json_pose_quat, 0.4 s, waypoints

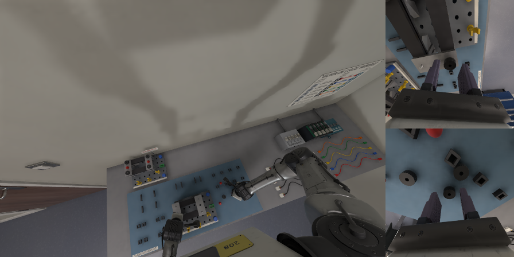R 127 -289 48, 0 0 -100, 69 -72 0, 40. L 95 103 168, 0 0 -100, -91 41 0, 38. Base. Camera 218 -19 1011, 41 -13 -90, -30 -95 0
{"right": {"position": [0.127, -0.289, 0.048], "rotation": [0.000, 0.927, 0.375, 0.000], "gripper": 0.040}, "left": {"position": [0.095, 0.103, 0.168], "rotation": [0.003, 0.544, -0.839, 0.000], "gripper": 0.038}, "base": [0.000, 0.000, 0.000]}

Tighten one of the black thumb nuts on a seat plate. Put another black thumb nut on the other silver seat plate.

{"right": {"position": [0.126, -0.289, 0.025]}, "left": {"position": [0.094, 0.103, 0.145]}}
